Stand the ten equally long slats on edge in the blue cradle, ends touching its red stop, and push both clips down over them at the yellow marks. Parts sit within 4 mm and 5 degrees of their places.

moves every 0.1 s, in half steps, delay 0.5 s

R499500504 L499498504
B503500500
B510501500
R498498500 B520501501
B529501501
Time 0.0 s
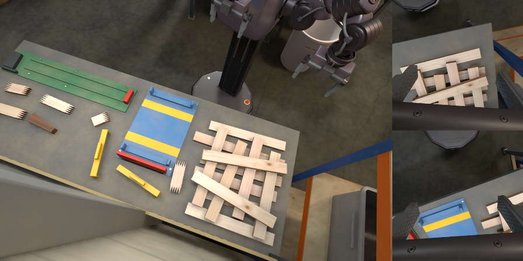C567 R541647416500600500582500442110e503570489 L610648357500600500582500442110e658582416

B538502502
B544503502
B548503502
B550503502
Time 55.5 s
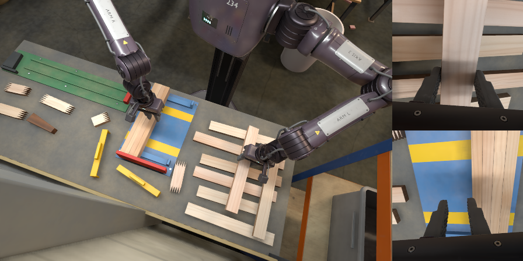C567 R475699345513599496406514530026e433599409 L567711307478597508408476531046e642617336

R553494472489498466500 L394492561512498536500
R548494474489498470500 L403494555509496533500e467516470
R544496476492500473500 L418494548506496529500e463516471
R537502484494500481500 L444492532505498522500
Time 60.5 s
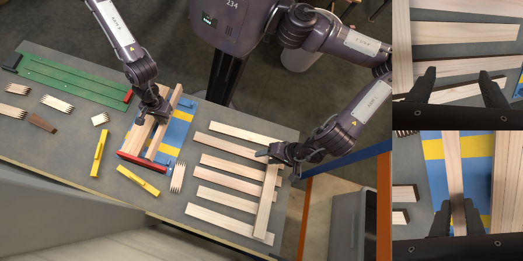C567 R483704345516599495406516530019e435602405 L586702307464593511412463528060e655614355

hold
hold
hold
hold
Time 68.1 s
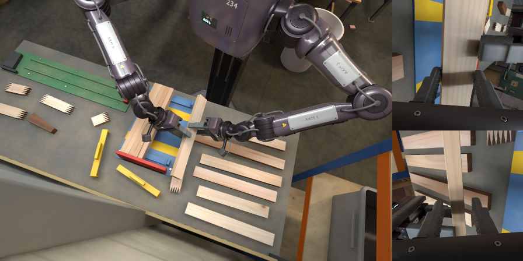C567 R508699328568571481432570519039e432621407 L513702337419553523449415514046e635625330

hold
L501500504
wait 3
R498498502500500500462
hold
hold
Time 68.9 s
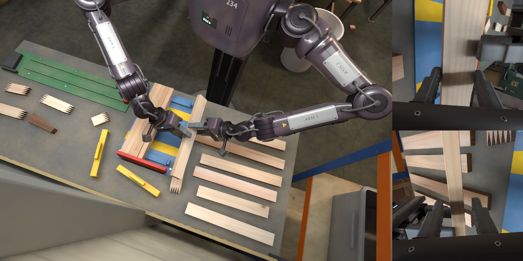C567 R508699328568571481432570519039e433621407 L513702337419553523449415515046e635625330

R501498504
hold
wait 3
L498498502500500500516
hold
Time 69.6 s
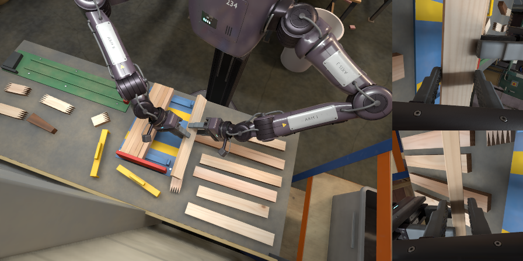C567 R508699327568571481432570519020e433621407 L514702337419553523449415515046e635625330

hold
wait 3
L502498502
L506494501
R499498504 L514490499498498498500
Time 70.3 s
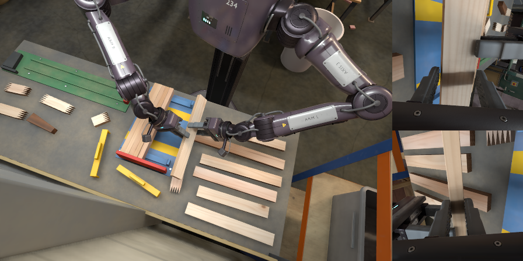C567 R508699328568571481432570519018e433621407 L513702337419553523449415515057e635625330

R495500507500500502500 L526486499497494495500
R488500511502500508500 L534484497498486490500
R481500516503502516500 L540486498497476484500
R481502518503502516500 L538490498496474482500
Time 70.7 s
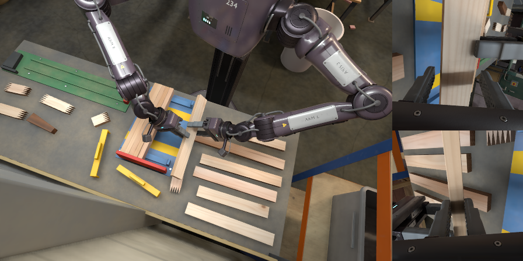C567 R508699328568571481432570519018e433621407 L514702336419553523449415514062e635625330

R488500513502500510500 L521494502498484488500
R495500505
L498502500
Le498506500
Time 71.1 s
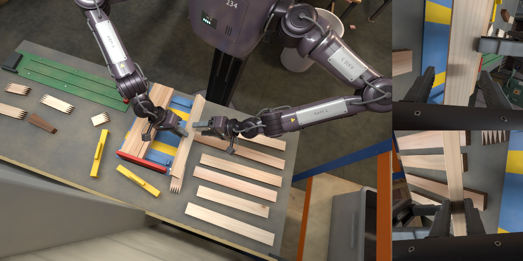C567 R506700329564574482428567520018e432620407 L520699335420558516443419511062e640622335

hold
Le498504502
Le498504500
Le498506500
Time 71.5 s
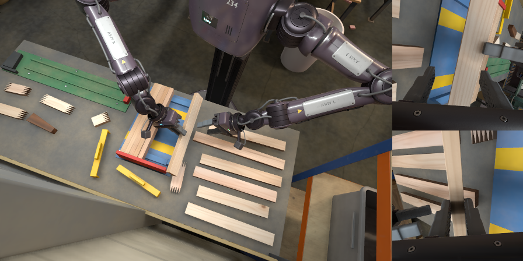C567 R504700330559579483424562521018e432617407 L524698335423564507436423506062e644619339

Le498506500
Le498506500
Le498506502
Le498508502
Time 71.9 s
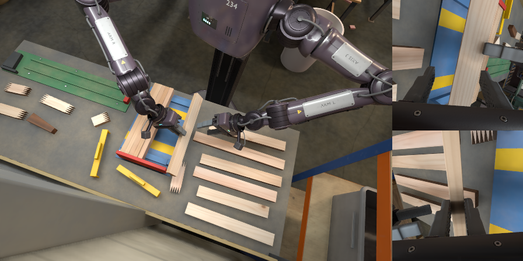C567 R504700330559578483424562521018e432618407 L524698335423564507436423507062e644620339

Le499510504
Le501516506
hold
Le501518506
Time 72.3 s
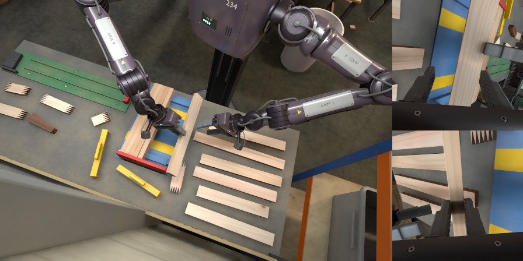C567 R504700330560578483424562521018e432618407 L524698335423564507436423507062e645621339

hold
Le502520508
Le504524511
Le505526513
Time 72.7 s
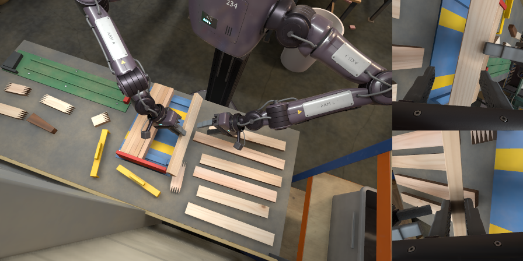C567 R504700330559578483424562521018e432617407 L524698335424564508436423507062e645622340

Le505530515
Le507540521
Le506550527
Le503558532
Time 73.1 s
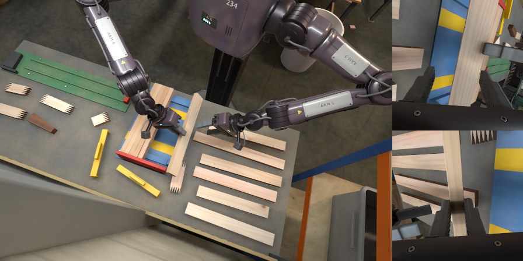C567 R504700330560578483424562521018e432617407 L524698335423564507436423507062e646624342

Le500564537
R494500509501500504500 L507498505501490494497e500558541
R479502519505502515500 L524500505500472480497e504528528
R467504527507502525500 L536502507500460469500e503500505
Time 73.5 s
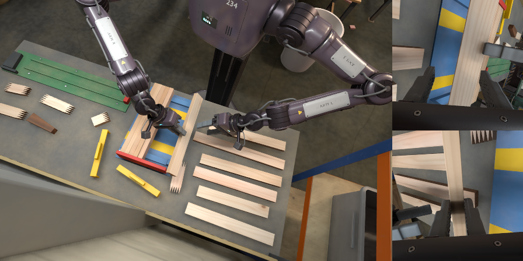C567 R504700330560578483424562521018e432617407 L524698335423564507436423507062e647630345

R465504528508502527500 L539504508503454467500
R467504527508502527500 L537504509505456468500
R470504525507500523500 L532504507506462472500
R474504522507500521500 L530504508509464476500e448568478
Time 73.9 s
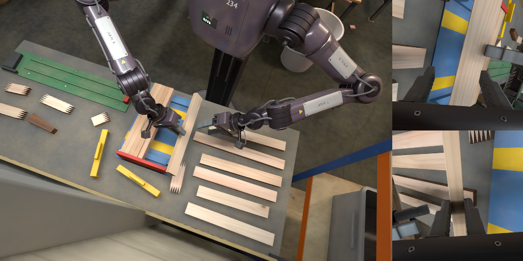C567 R503701331557580483423559522018e432617407 L525699335426567503433426502062e648642353

R477504519506502517500 L526502507508470480500e442578486
R485500515504502511500 L518500508505480487500e450546478
R488498513504500509500 L512502510506486489500e463508461
R488500511504500509500 L510502508506486491500e470476445
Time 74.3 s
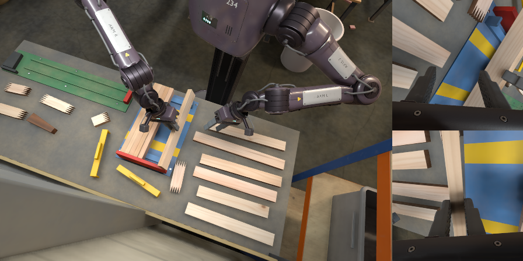C567 R496702336541590487414543526018e433611407 L532699336444581485421442479059e647642352

R488500509502500508500 L511502506506484491500e474452436
R486500511502500508500 L513502505506484491500e473442438
R486500513504500509500 L516502507508484490500e472438445
R487500515504502511500 L517504511510482488500e468446447
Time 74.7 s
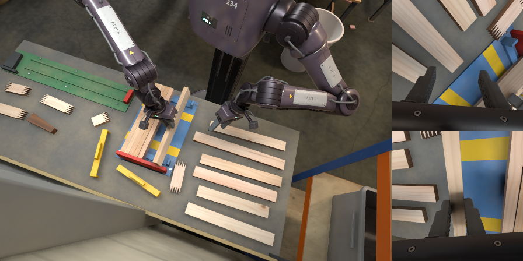C567 R491703340528595491409530529018e434607405 L538700337461590479421456458059e637654347

R486498513502502512500 L517504511510482488500e465446452
R486498513502500512500 L516504509508482490500e468450464
R485500515504500511500 L516506509508480490500e469458470
R481500518505500513500 L523512513515472485500e463460469
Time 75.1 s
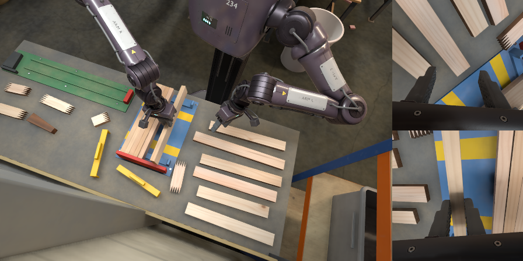C567 R489703341523597493407524529018e435605404 L540701338469593479423462448059e632644334

R478502521506500517500 L532516516523460481500e464462475
R481502516505502515500 L535518519526456480500e476464483
R486498511504502509500 L535520521529456482500e490464490
R493498508501500506500 L531518520526460486500e500474498
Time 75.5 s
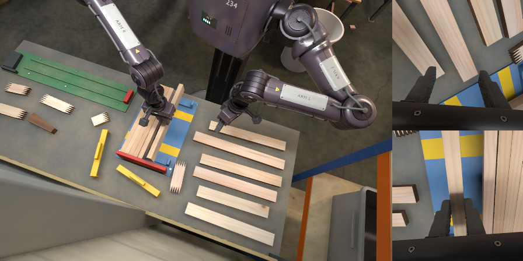C567 R485704344514599495406515530018e437603403 L544702339479596481429472435059e625632325

L524514517522466489500e508480500
L515508513515476495500e502480502
L508504509508486498500
L503502505504494499500
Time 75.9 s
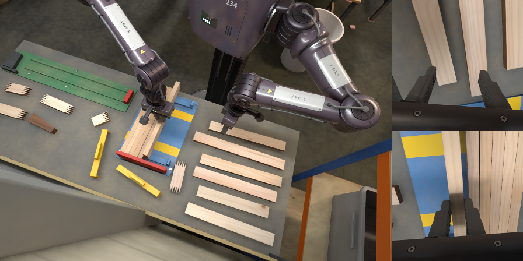C567 R481704347502600500405502532018e439601400 L551706343498600496451495413059e619624320

hold
hold
R498500502 L507502503
R498504502 L518510500
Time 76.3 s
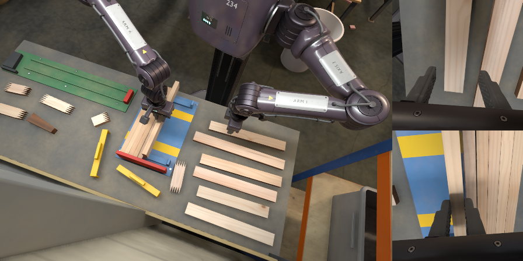C567 R481704348500600500405500531018e440601400 L556709345503599510472511405059e620618320

R500510502e507502492 L534520497
R501516504 L545530492
R500520502 L554540493
R500526502 L552548493498502500500
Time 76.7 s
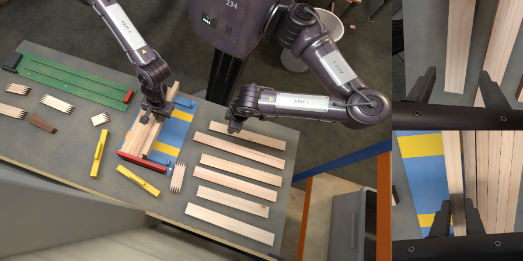C567 R480704348500600500405500531018e440601400 L556709345503599512474512404059e621618320

R497528505 L538552498
R495526505 L523552501
R492522502 L511544504
R490518500 L503534505
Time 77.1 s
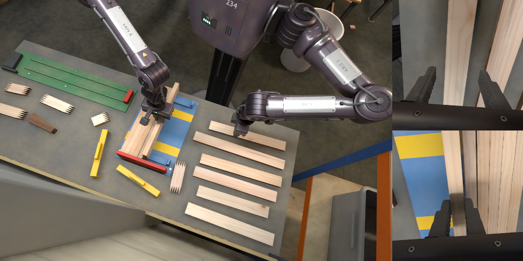C567 R480708348500600500405500531018e440602399 L565715344503599512474512404059e628619324

R489512498 L501522506
R491508496 L499512506
R493504497
R493502497
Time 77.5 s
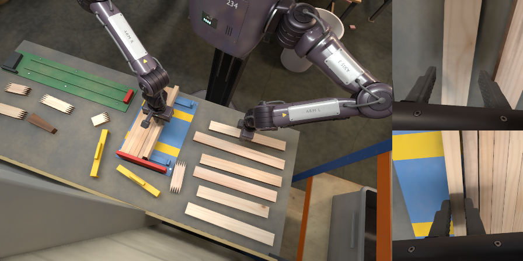C567 R480714348500600500405500531018e441605398 L572727343503599511473512404059e634621329

hold
R494498499500500500500
hold
hold
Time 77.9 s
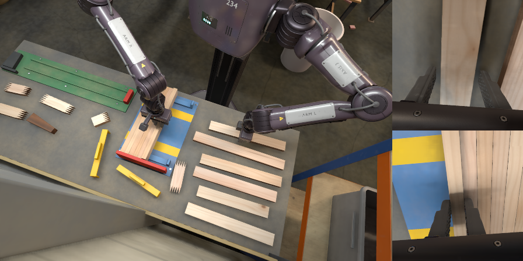C567 R478717346500600500405500532018e441608398 L573732344503599511473512404059e633623328

hold
hold
L498500500
hold
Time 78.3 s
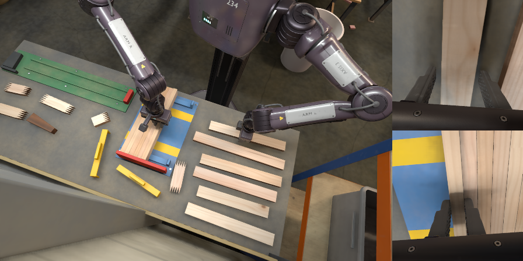C567 R478717346501600500405501532018e441608398 L573731344503599511473512404059e633623328

hold
hold
R498500502500500500500
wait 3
R500498502
hold
hold
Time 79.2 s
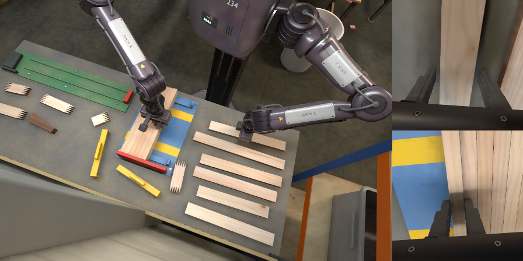C567 R478717346501600500405501532018e441608398 L572732344503599511473512404059e632623328

hold
R498498502500500500510 L500498502500500500460
R498498502500500500508 L500498502500500500460
L500498502500500500460
hold
R501500504
L498498502500500500460
L498500502500500500490
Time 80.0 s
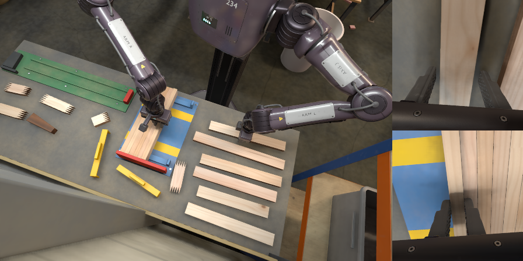C567 R478717346501600500405501532018e441608397 L572732344503599511473512404059e633623328

L498498502500500500490
R498496502 L498496502500500500490
R497488503 L500488502
R496474501 L500476502
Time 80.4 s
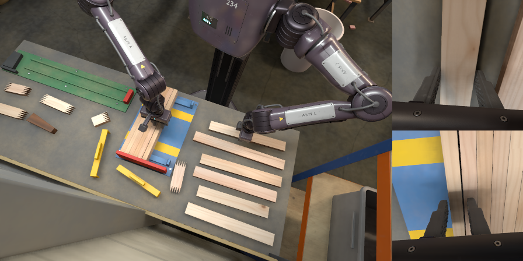C567 R478717346501600500405501532026e441608397 L572731344503599511473512405046e633623328

R500454500 L497456503498500500500
R503440497499496496500 L493438504496504501500
R513434493496492489500 L479428498490514502500
R519436486494490483512 L460426496486522503500
R528454480495488477500 L441430492481532506500
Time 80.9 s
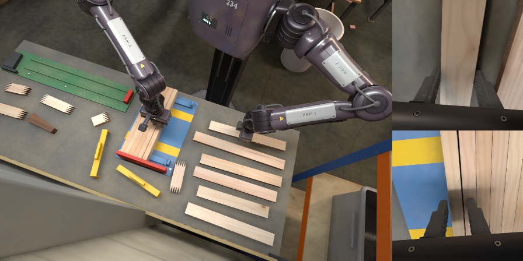C567 R478715346501600500405501532026e441607398 L572730343503599512473512405045e633623328

R533472474494484473500 L426438489476542511500
R537486474494482471500 L418454489473546516500e447488462
R537492474493484469500 L414472490474546520500e451492470
R538496476495484468500e501522494 L412486490476546521500
